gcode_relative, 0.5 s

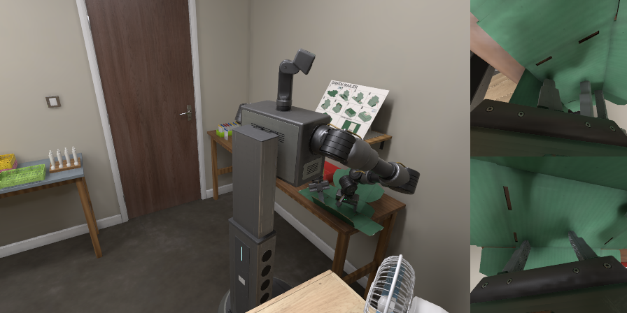R 476 -134 18, 39 12 -91, -29 96 0, 76. L 406 -22 24, -8 -43 -90, 69 -67 27, 0. Base. Camera -824 -777 928, 56 72 -41, 78 -62 -1

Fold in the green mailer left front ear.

T1 G91 G1 X0.0 Y0.0 Z0.0 A0.0 B0.0 C0.0 S76.4
T2 G91 G1 X20.2 Y23.6 Z20.2 A0.0 B0.0 C0.0 S0.4
